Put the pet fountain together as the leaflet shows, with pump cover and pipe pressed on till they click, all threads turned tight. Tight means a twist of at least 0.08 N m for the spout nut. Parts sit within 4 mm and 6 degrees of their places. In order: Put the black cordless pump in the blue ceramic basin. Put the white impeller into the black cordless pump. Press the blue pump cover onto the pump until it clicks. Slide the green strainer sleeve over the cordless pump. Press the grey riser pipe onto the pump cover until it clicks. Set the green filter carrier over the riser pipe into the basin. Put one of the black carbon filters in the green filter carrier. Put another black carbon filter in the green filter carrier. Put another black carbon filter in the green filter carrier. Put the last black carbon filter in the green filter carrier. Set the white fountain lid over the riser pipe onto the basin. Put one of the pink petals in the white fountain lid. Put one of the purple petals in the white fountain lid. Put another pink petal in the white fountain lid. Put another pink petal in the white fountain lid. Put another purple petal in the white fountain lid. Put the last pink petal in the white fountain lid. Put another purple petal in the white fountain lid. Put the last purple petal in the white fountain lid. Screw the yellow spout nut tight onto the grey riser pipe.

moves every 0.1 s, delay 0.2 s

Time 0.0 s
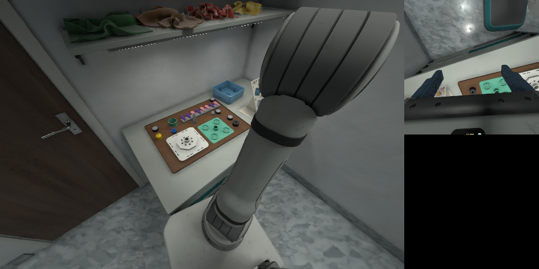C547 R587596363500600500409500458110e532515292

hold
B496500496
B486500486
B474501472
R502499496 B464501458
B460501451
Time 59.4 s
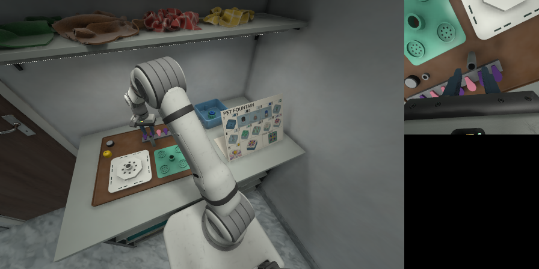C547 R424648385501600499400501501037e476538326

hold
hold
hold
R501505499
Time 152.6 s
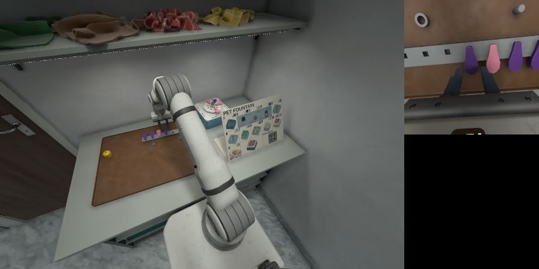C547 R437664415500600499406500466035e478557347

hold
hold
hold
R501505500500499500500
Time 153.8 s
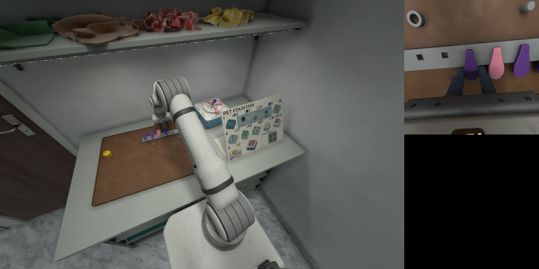C547 R437670415500600499406500466027e477559349

R503476501500502500500
R512464504500507500500
R523459508500515500500
R538461513500525500500
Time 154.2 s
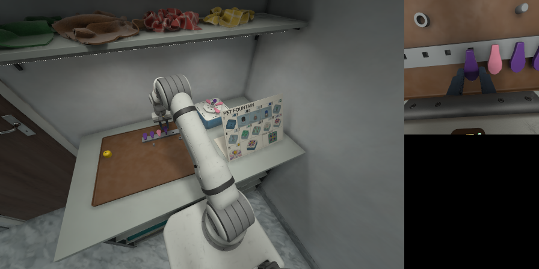C547 R439662415500600499405500469027e479555347

R549466517500532500500
R557473520500536500500
R559477521500538500500
R560480520499539499500
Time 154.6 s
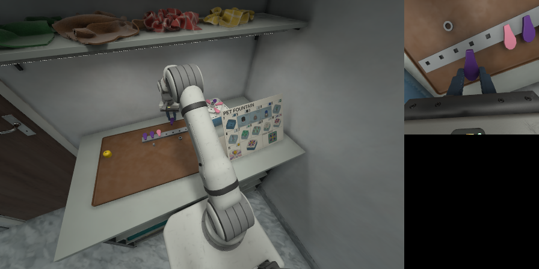C547 R457647422500600500401500511027e491547346

R561480521500540499500
R561482521500540499500
R561483521500540500500
R561484522500540500500
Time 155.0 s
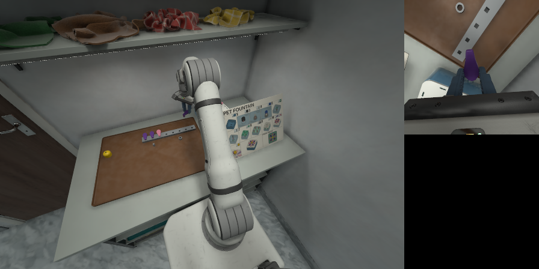C547 R479640429500600499418500557027e500545347

R562486521500540499500
R562487521500540499500
R562489521500540499500
R561493521500540500500
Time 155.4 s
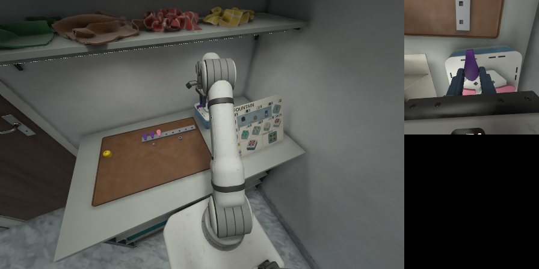C547 R507633439500600499468501595027e514547351

R557499520500538500500
R546508516501530499500
R533517512501522499500
R518523506500512499500
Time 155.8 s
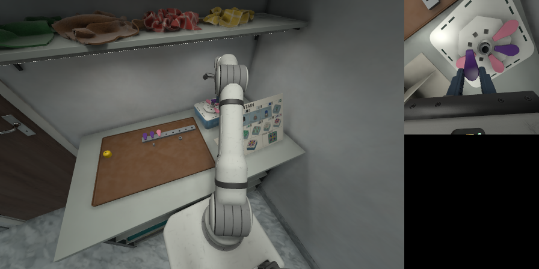C547 R530633447500600499519501598027e525554357

R508524503500505500500
R501518500
R500510500
hold
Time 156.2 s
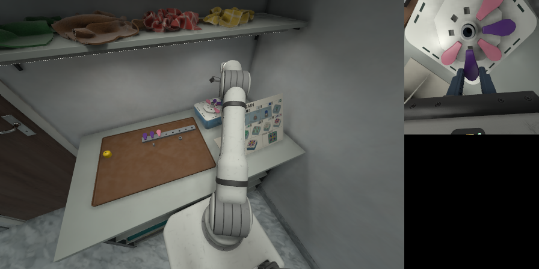C547 R535641449500600499530501595027e528558360

hold
hold
hold
hold
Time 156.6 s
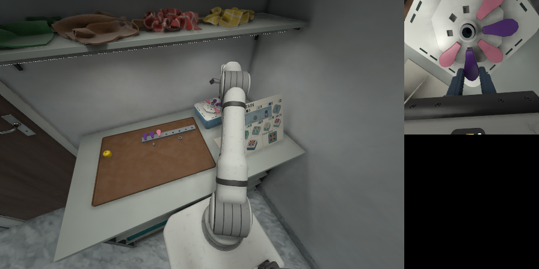C547 R535643449500600499530501595027e528559360

R500506499
R500512499
R500516499
R500514500
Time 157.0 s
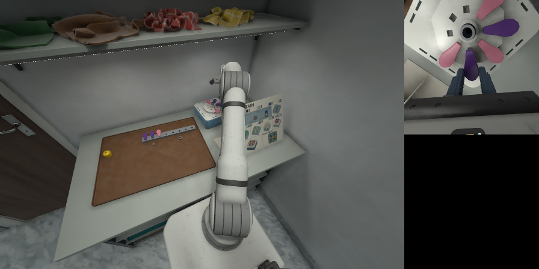C547 R535645449500600499530501595027e528559361

R500509500
hold
hold
R500501500500500500510
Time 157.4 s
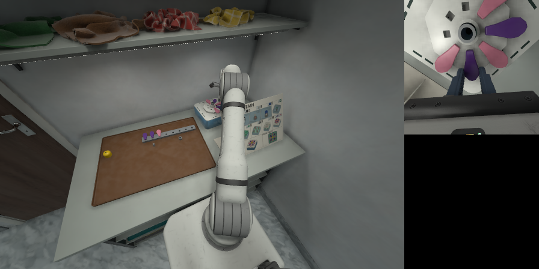C547 R535649449500600499530501595027e528561361

R500501500500500500508
hold
hold
R500497499
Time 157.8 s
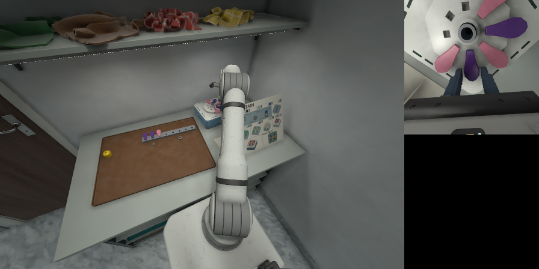C547 R535649449500600499530501595037e528561361

R499487499
R496476499500498500500
R485471495500492500500
R472473491500484500500
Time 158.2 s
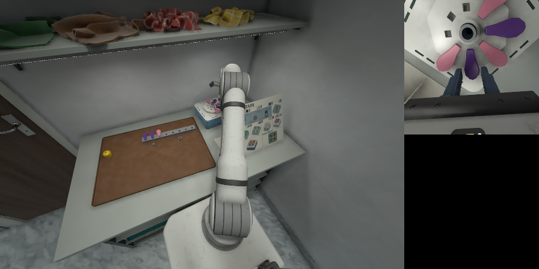C547 R534645449500600499529501596035e527559360

R456483485500474500500
R444492480500467500500
R437500478500463500500
R435504478500462500500
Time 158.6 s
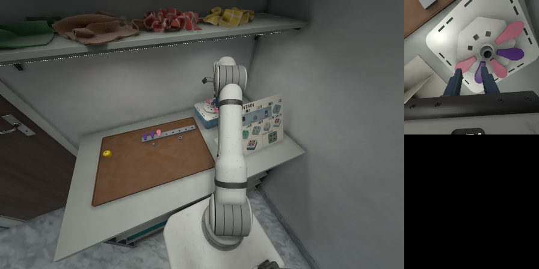C547 R518637443500600500496500600035e519551355

R436507477499462500500
R436508477499462500500
R436509478500463501500
R436511478500463501500
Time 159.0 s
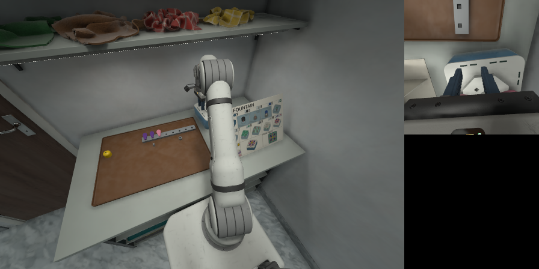C547 R495639435501600499451501587035e510546350

R436512478500463501500
R436512477500462500500
R436513477500462500500
R437514478499463500500
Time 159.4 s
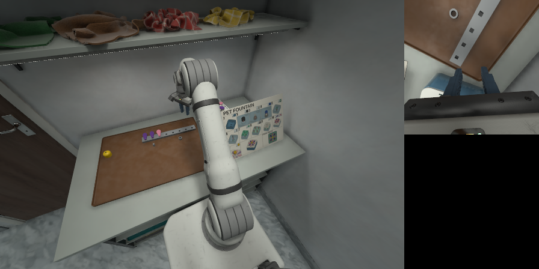C547 R469644426500600500414500550035e498545347

R437516479499464501500
R439519479500464501500
R445524480500467501500
R454527484500473501500
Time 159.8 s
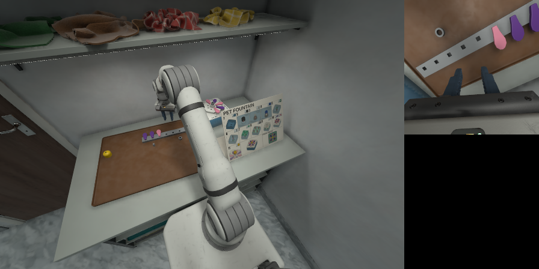C547 R443650417501600499400501500035e485549345

R471528490500483500500
R486525495500492500500
R497517498
R500509499
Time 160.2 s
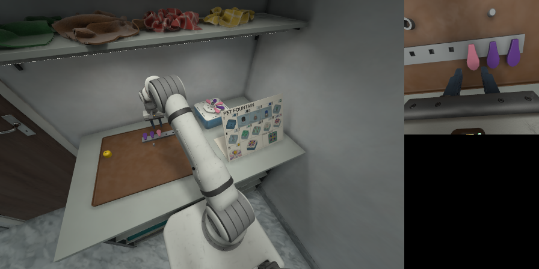C547 R427661411501600499406501467035e474556344

R500504500500500501500
hold
hold
hold
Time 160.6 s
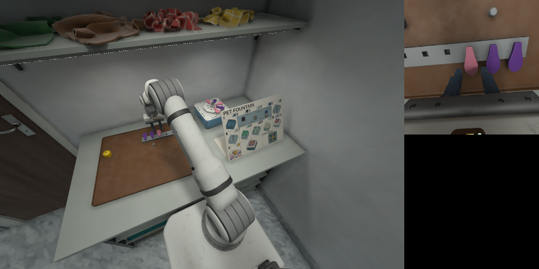C547 R426665411500600499406500466035e472559346

hold
hold
R501504499
R501509498
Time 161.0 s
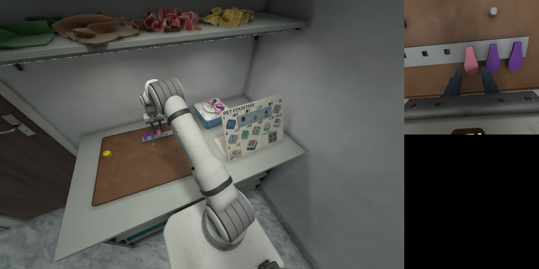C547 R426665411500600499406500466035e472559346

R501513499
R500512500500500500465
R500508500
hold
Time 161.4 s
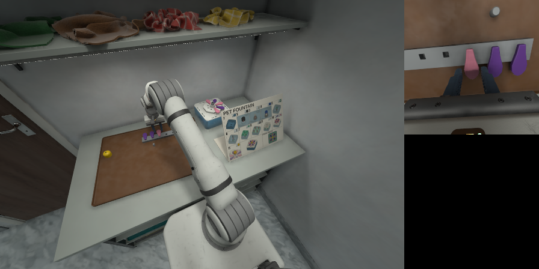C547 R427668411500600499406500466035e472560346

hold
R500499500
R501489500
R503475501500498500500
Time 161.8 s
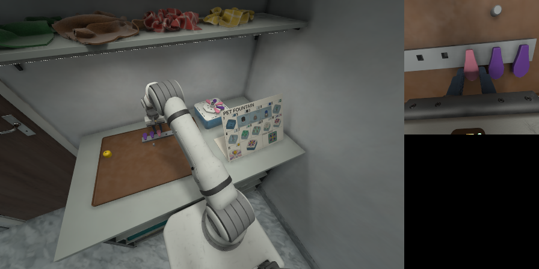C547 R427670411500600499406500466027e472561347

R511463505501493500500
R522458510500486500500
R537462517500477500500
R549467523500469500500
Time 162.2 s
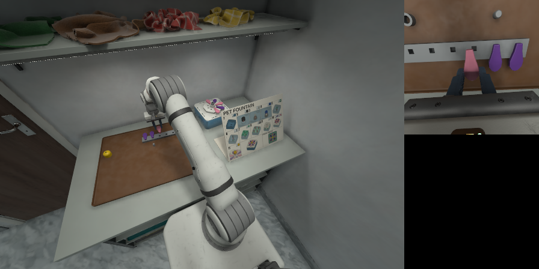C547 R429659412500600500408500460027e474556345

R557474526500465499500
R559478527500463499500
R559482527500461500500
R559483528500461500500
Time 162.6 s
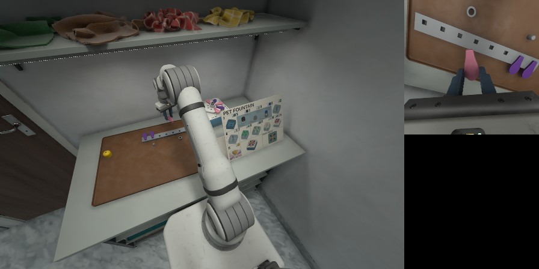C547 R452646423500600499439499421027e488549346

R560485528500461500500
R560486528500461499500
R561488528501461500500
R560490527501461500500
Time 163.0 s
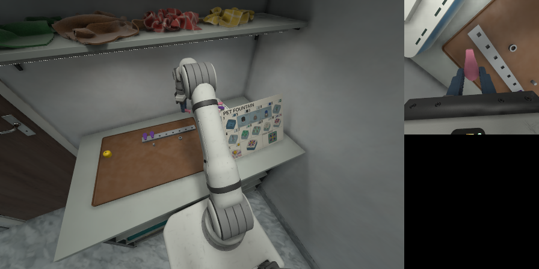C547 R477639434500600499490499401027e500549350

R553496524500465500500
R543502520500471499500
R528511513500481499500
R515516507501490500500
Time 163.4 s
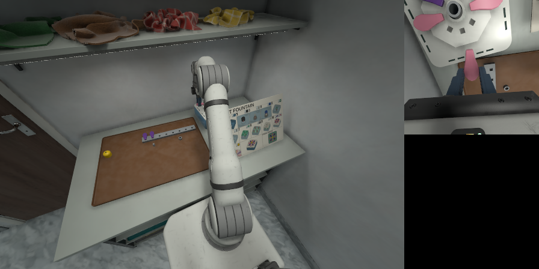C547 R498637444500600499538499407027e510553356

R505514503501496500500
R501509501
hold
hold
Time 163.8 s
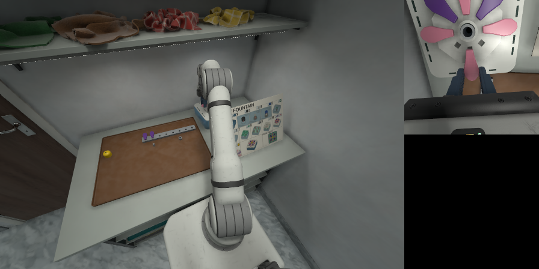C547 R502642446500600499546499411027e512556358

hold
R500504500
R500509500
R500511500
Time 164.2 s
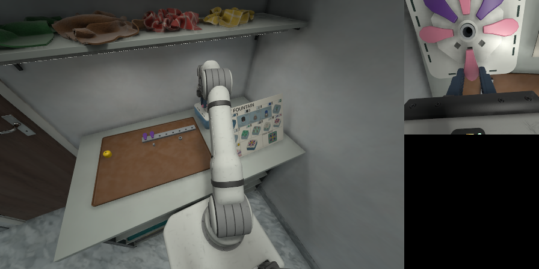C547 R502643446500600500546500411027e512556358

R500509500
R500509500
R500509500
R500506500
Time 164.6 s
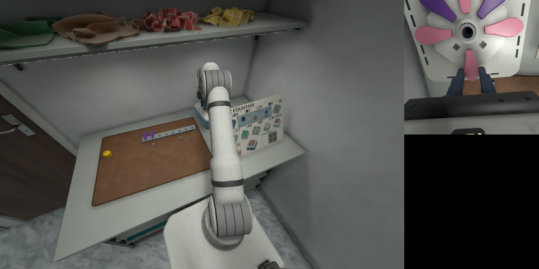C547 R502647446500600499546499411027e512557359

hold
hold
R500501499500500500510
R500501499500500500508
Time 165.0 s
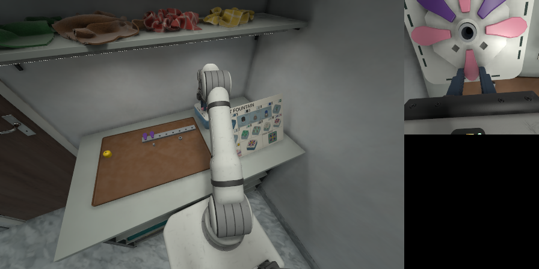C547 R502649447500600500546500411027e512558360

hold
hold
R499494499500501500500
R496485498500502500500
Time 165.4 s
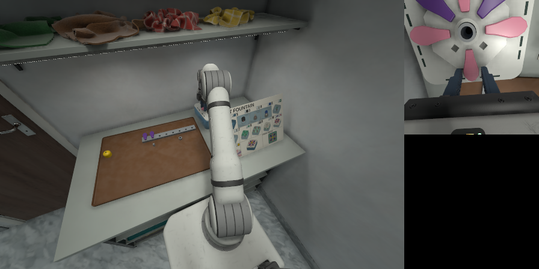C547 R502649446500600500546500411035e512558360

R486480494500508500500
R471484487500516500500
R455493480500525500500
R444500475500531500500
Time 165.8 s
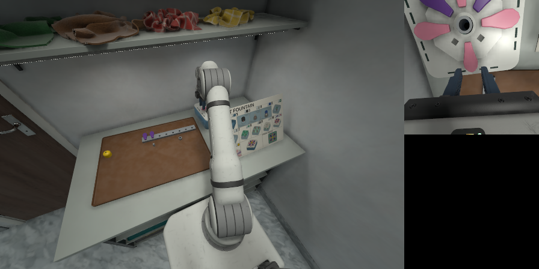C547 R497643444500600500536500407035e509554357

R439504473500534500500
R437507472500535500500
R437509471500536501500
R437511471499536501500
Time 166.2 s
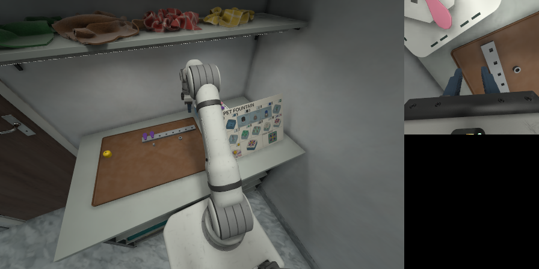C547 R473644433501600500490500400035e498550351

R437511472499536501500
R437512472500536500500
R438513472500536500500
R438515471500535500500
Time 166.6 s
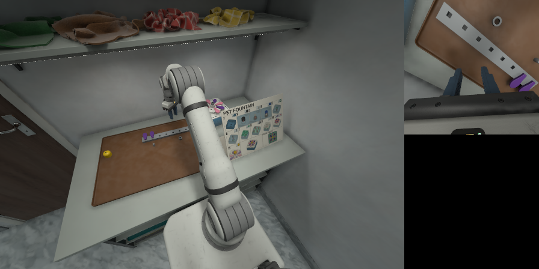C547 R450648423500600499449499414035e488550347

R441517473500533501500
R446520476500531501500
R458522481500524501500
R474524488499515500500
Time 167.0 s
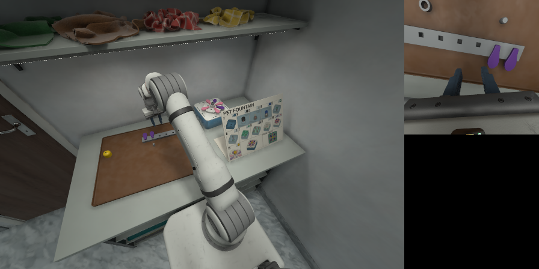C547 R423656410500600500412500452035e472556343

R488520495500507500500
R497513499500503501500
R500506499
hold
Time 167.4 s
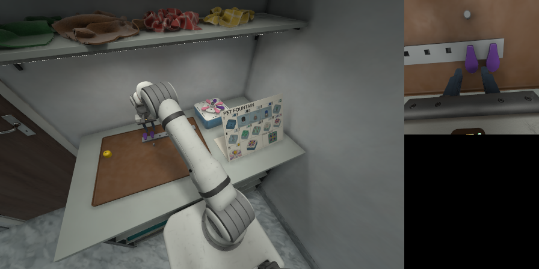C547 R416664407501600500406500465035e467561343

hold
hold
R501506500
R501512499
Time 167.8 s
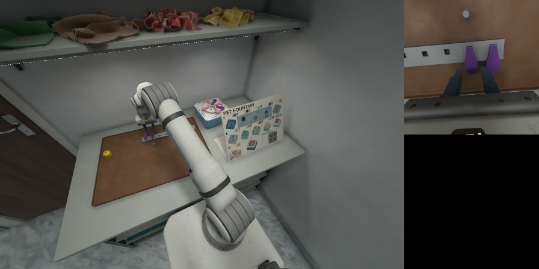C547 R416665407500600499406500466035e467561344

R501514499
R500510500500500500465
R500506500
hold
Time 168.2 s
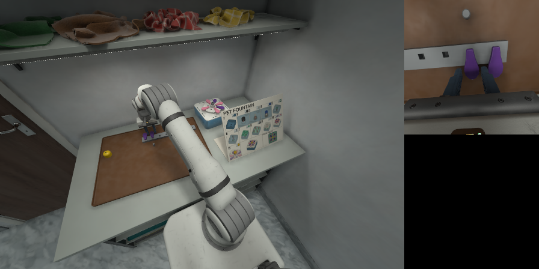C547 R416669407500600499406500466035e466563345

hold
hold
hold
R500498500
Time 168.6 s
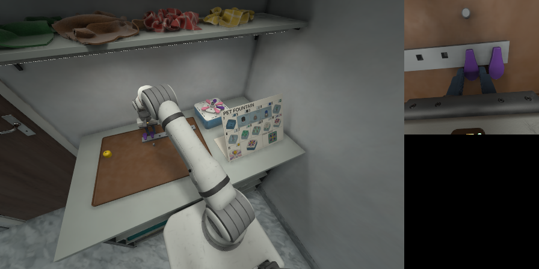C547 R416670407500600499406500466027e466564345

R501487500
R503474501500498500500
R514462504500490500500
R528459509500480500500
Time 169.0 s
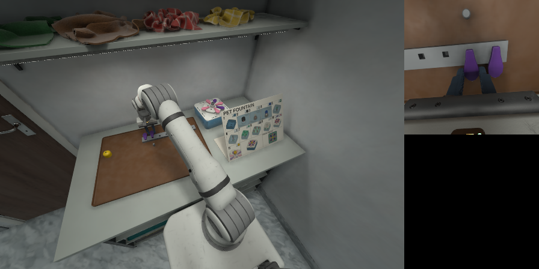C547 R416667407500600499406500466027e467563344

R545463514500468500500
R557471517500459500500
R562477520500455500500
R563480520500453499500
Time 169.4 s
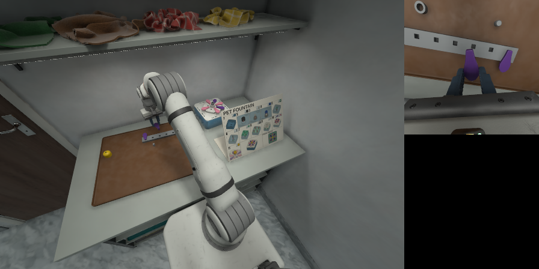C547 R433650412499600499428499430027e478550342

R563483520501453499500
R563485519500453499500
R563486520500453500500
R563488520500453500500
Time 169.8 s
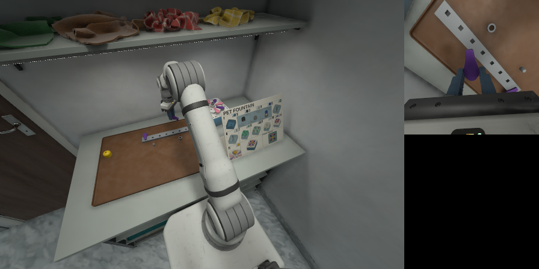C547 R458643420500600499486499401027e492544344

R563489520501453500500
R563489519501453499500
R563490519500453499500
R562492519500453500500
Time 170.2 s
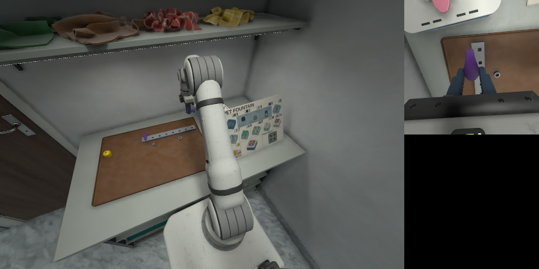C547 R484638429500600500549500413027e504543346

R557497518500457500500
R549503515500463500500
R534511511500474499500
R520516507501484500500
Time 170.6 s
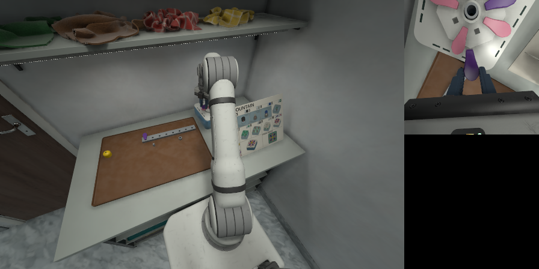C547 R505637435500600499587500451027e512544349

R508515502
R502509500500498500500
hold
hold
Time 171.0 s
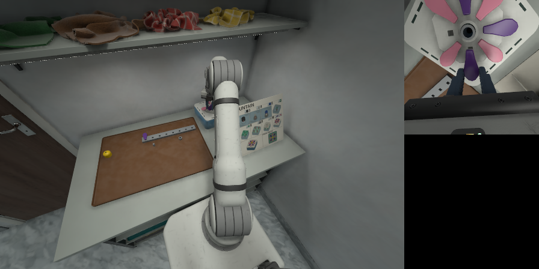C547 R513642437500600499595500469027e517547352

R500500500
hold
hold
R500504500
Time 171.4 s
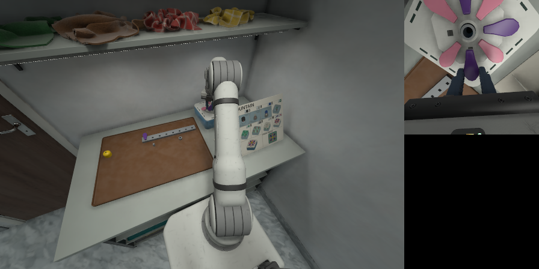C547 R513643438500600499595500469027e517548352

R500508499500499500500
R500510499
R500509500
R500509500
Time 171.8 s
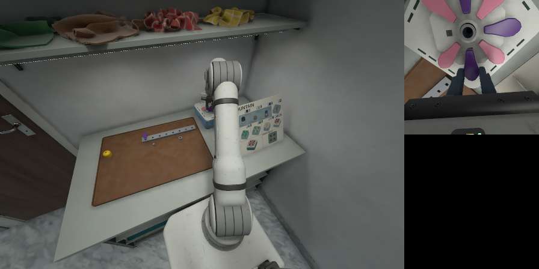C547 R513645437500600499595500470027e517548353

R500509500
R500506500
hold
hold
